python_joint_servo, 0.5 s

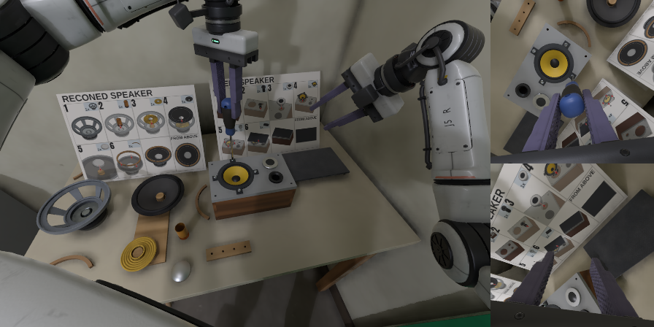R joints 63 3 -19 72 -136 96 55, 652 -34 251, 37 51 -78, -27 -74 -62, 57. L joints 108 31 -89 73 -78 104 -154, 535 196 292, 0 0 -100, 31 95 0, 33. Torso joints 366. Base. Head 18 46. Camera 146 25 537, 66 22 -72, 31 -95 0
right.servo_j([1.101, 0.055, -0.333, 1.263, -2.374, 1.676, 0.957])
right.gripper.move(0.057)
left.servo_j([1.878, 0.540, -1.553, 1.281, -1.364, 1.813, -2.684])
left.gripper.move(0.033)
torso.move(0.366)
base.move(0.000, 0.000, 0.000)
head.move(0.318, 0.801)

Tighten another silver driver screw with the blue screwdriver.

right.servo_j([1.101, 0.056, -0.333, 1.265, -2.374, 1.678, 0.958])
left.servo_j([1.886, 0.538, -1.557, 1.276, -1.357, 1.815, -2.496])
left.gripper.move(0.001)
head.move(0.317, 0.801)
